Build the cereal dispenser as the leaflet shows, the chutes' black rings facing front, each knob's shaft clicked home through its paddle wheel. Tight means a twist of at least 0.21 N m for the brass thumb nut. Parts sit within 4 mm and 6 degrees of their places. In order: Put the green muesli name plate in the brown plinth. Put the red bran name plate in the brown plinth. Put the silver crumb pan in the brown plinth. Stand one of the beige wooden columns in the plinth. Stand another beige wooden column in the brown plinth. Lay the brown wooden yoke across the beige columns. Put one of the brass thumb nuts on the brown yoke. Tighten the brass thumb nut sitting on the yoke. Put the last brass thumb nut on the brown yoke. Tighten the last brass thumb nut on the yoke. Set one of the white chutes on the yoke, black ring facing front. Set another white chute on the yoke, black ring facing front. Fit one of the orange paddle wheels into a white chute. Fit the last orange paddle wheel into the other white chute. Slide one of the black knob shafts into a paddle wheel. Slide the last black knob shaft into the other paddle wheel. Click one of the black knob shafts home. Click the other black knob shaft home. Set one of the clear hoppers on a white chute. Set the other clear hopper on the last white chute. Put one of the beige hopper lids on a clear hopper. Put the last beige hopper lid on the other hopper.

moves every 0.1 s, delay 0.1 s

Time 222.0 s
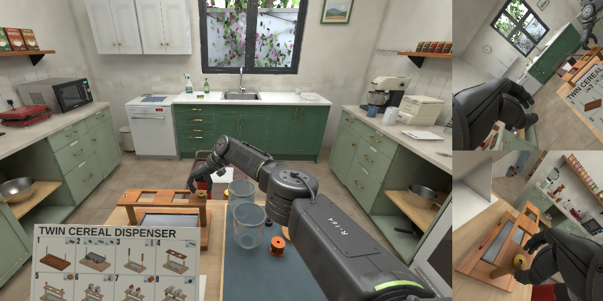C527 R478619397500600499402500519039t513513604i520565605m505566605r492533556l482533550e532569328 L367554302493593537492536407016t513475605i520447605m505446606r492466555l482467550e375548196 E472527

R502512498
R502510498
hold
R501502497501500500500
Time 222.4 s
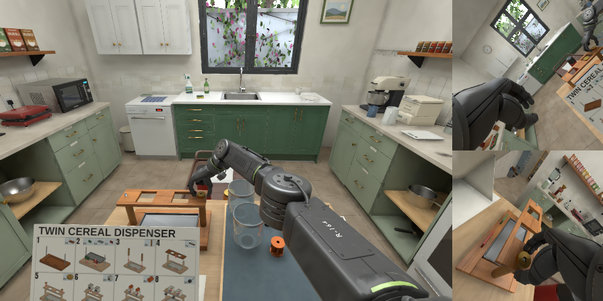C527 R478623397500600499402500519039t513513604i520565605m505566605r492533556l482533550e530570328 L366554302493593537492536407016t513475605i520447605m505446606r492466555l482467550e375548195 E472527

hold
hold
hold
Rt500501500
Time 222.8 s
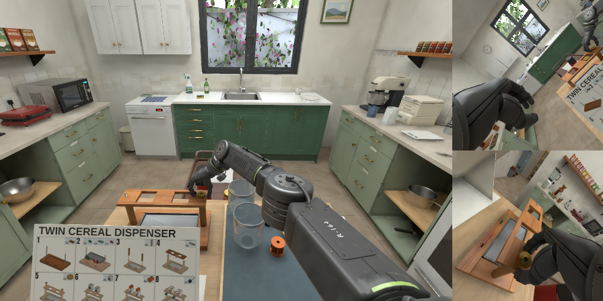C527 R478623397500600500402500519039t513513604i520565605m505566605r492533556l482533550e531570328 L366554302493593537492536407016t513475605i520447605m505446606r492466555l482467550e375548196 E472527

Rt500505500i500495500m500495500
hold
Rt500504500i500495500m500495500
Rt500504500i500495500m500495500
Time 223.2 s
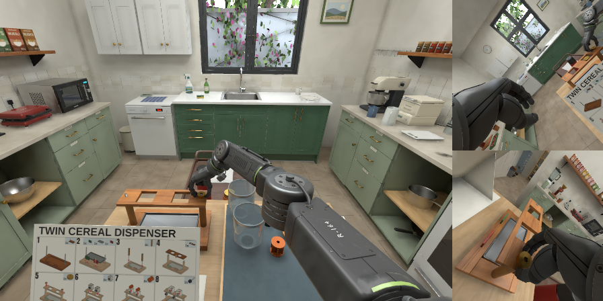C527 R478623397500600500402500519030t513518604i520560605m505561605r492533556l482533550e531570328 L366554302493593537492536407016t513475605i520447605m505446606r492466555l482467550e375548196 E472527

Ri500495500m500495500
Rt500501500i500495500m500495500
Ri500499500m500499500
Rt501519495i499491498m500492497r500501498l500500499
Rt504535486i498484494m499485493r500500497l501500498
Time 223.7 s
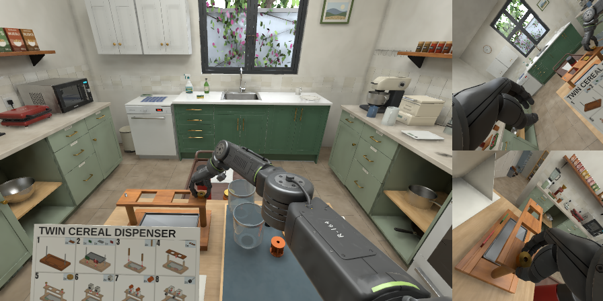C527 R478623397500600500402500519026t513519604i520557606m505557605r492533556l482533550e531570328 L367554302493593537492536407016t513475605i520447605m505446606r492466555l482467550e375548196 E472527

Rt505543477i497478491m499480490
Rt505541478r500500498l501500498
Rt505542477i497476490m500479490r500500498l500500498
Rr500500498l500500498
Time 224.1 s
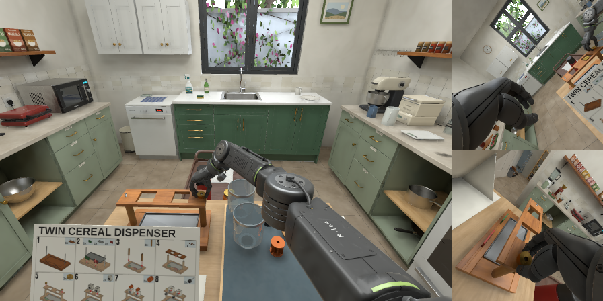C527 R478623397500600500402500519021t513522604i519556605m504555605r492534552l483533547e531570328 L366554302493593537492536407016t513475605i520447605m505446606r492466555l482467550e375548196 E472527

Rr500500498l500500498
hold
Rt505542476r500500498l500501498
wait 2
Rr499501499l500501499
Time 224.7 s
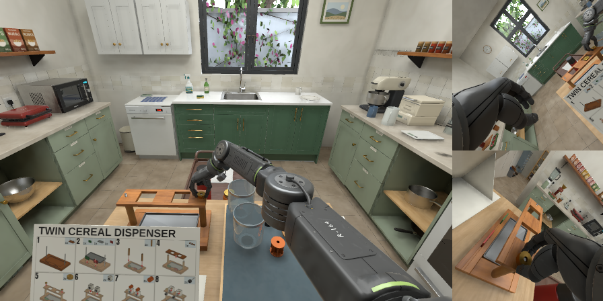C527 R478623397500600500402500519021t513522604i520556605m506556605r492534549l482534544e531570328 L366554302493593537492536407016t513475605i520447605m505446606r492466555l482467550e375548196 E472527

R501499496
hold
Rr500501499l500501499
hold
hold
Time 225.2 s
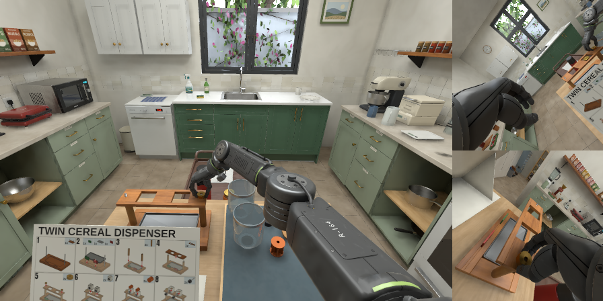C527 R478623397500600500402500519021t513522604i520556605m506556605r491535548l482535543e532570328 L366554302493593537492536407016t513475605i520447605m505446606r492466555l482467550e375548195 E472527

R501499496500501500500
R501499497500508500500
R501499497500517500500m498478489r500501499e528495504
R501499497500523500500
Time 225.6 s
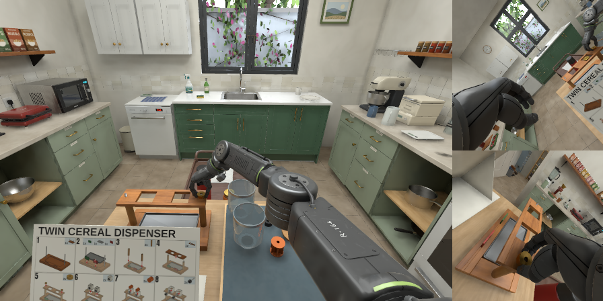C527 R478623397500600500403500523021t511522604i520556605m506556605r492535547l482535543e537570329 L367554302493593537492536407016t513475605i520447605m505446606r492466555l482467550e375548195 E472527

R501499497500526501500
R502499496500527501500
R502499497500527501500t512542476i496479491m495477488
R502499498500527500500
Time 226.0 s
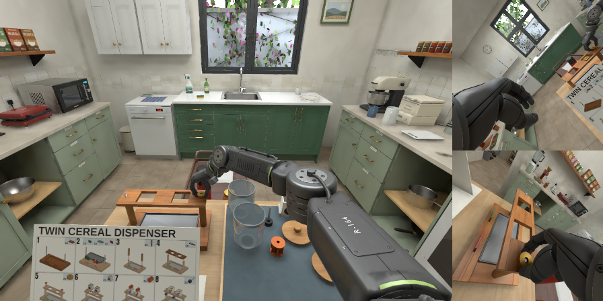C527 R478623397500600500413500549020t506522603i520554605m509557605r492536547l482535543e546566329 L366554302493593537492536407016t513475605i520447605m505446606r492466555l482467550e375548195 E472527

R502499498500528500500
R502499499500528500500t511542476i501476490m501478489e500482500
R501499498500528501500
R501499497500527500500t502540477i503473489m503481490
